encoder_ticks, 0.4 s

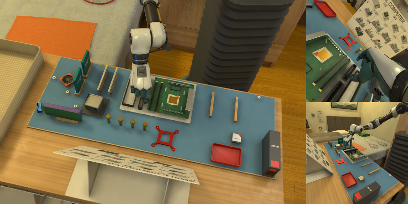R joints -5 56 95 52 -52 5, 436 -507 88, 0 0 -100, 100 1 0, 35, tips 15 12 124, 15 81 125, 6 44 74, -10 40 66, -22 39 60. Torso joints 454. Base. Camera 1153 -583 1113, -55 9 -83, 8 100 5
1994,2683,3132,2644,1462,2106,35,15,12,124,15,81,125,6,44,74,-10,40,66,-22,39,60,454,0,0,2048

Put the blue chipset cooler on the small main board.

1994,2683,3132,2644,1462,2106,35,15,13,124,15,81,125,6,44,74,-10,40,67,-21,40,59,454,-18,-75,2079
